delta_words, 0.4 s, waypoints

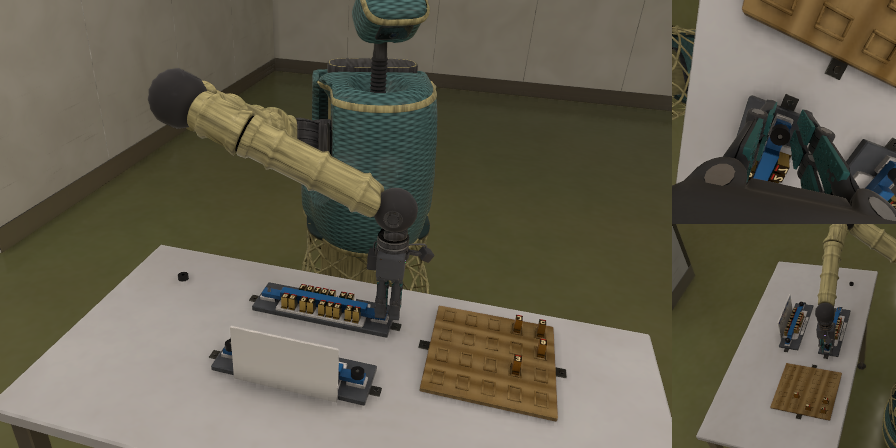R 130 769 1022, 1 100 0, -18 0 -98, 31. Base. Camera 1703, 1 49 87, 100 -2 0

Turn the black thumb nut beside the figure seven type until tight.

R left 3 away 14 ccw 50 B500500500
